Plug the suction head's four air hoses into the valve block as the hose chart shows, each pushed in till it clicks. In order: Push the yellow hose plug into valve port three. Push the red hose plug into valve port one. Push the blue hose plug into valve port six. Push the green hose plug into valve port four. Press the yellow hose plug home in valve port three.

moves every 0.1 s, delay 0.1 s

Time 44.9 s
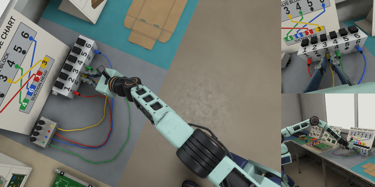C580 R444756316428561533542500591012e535655242

R499500501
R494499502
R490498502
R487498503e501505502
R486498503
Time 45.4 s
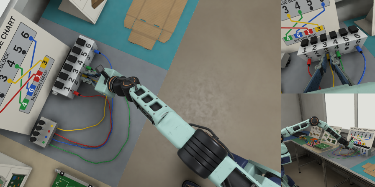C580 R443756316430563533543500590012e535656242

hold
R491499502
R497499502
R500500502
R502500501
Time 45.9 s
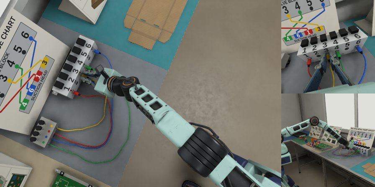C580 R443756316429562533543500591012e536655242

hold
hold
R501500501500500500514
hold
hold
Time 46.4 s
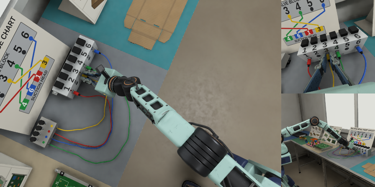C580 R443756317428561533542500591016e536656242

hold
hold
hold
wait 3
R499500499
hold
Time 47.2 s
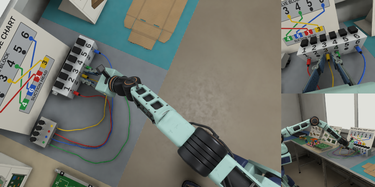C580 R443756317428561533542500591027e536655243

hold
hold
R506490498
R512478495500500500540
R518468492500500500540
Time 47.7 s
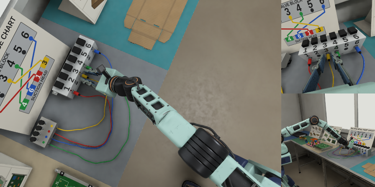C580 R445753316428561533542500591027e536654242

R521465490500500500540
R523463489500500499540
R522465489500500499540
R518472491499500500540
R515479493499500500540
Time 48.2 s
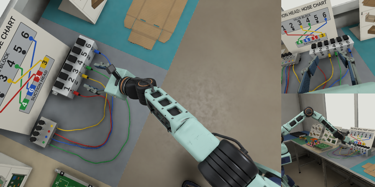C580 R456734310429561534543500590085e543633235

R508489496500499499540
R502496499500499499532
hold
hold
hold
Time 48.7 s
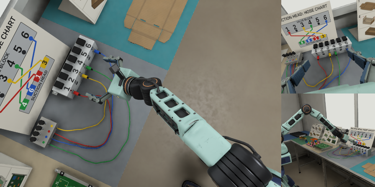C580 R459730309429562533542500591138e547627233

hold
hold
hold
hold
hold
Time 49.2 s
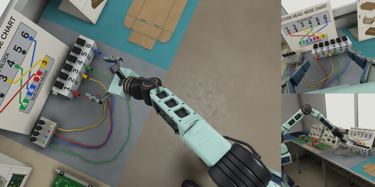C580 R459730309429562533542500591138e547627233

hold
hold
hold
hold
hold
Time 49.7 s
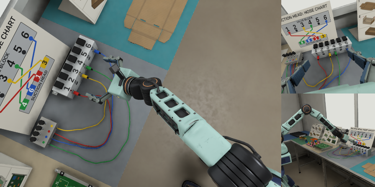C580 R459730309429562533542500591138e547627233

done
